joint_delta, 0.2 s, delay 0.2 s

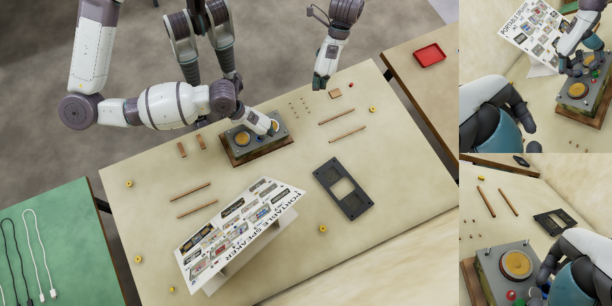R joints 46 42 -66 124 35 -66 38, 490 1 79, -5 5 -100, 80 60 -1, 12, tips 25 35 133, 26 79 135, 9 54 85. L joints 21 72 -27 138 57 -60 21, 446 243 193, 0 0 -100, -81 58 0, 4, tips 24 -41 133, 26 -76 136, 9 -54 93. Torso joints 568. Base. Camera 861 -262 1185, -29 12 -95, 41 91 -1

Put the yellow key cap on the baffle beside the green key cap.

R517522519511538495489499t500502500i500501500m500500507 L501498499500499498500499t500499500i500500500m500501500 B500500500
